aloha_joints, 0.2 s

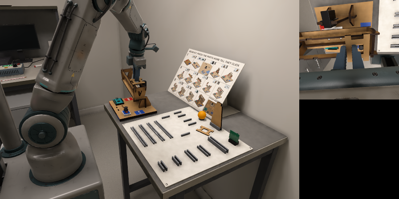R joints 10 24 54 106 -13 52 48, 446 293 1059, 0 21 -98, -2 -98 -21, 11. Torso joints 527. Base. Camera 123 -554 1370, 38 82 -43, 90 -43 -1
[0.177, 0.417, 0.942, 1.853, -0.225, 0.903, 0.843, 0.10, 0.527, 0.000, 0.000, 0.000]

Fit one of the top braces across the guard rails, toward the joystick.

[0.175, 0.419, 0.940, 1.854, -0.228, 0.901, 0.846, 0.00, 0.527, 0.000, 0.000, 0.000]
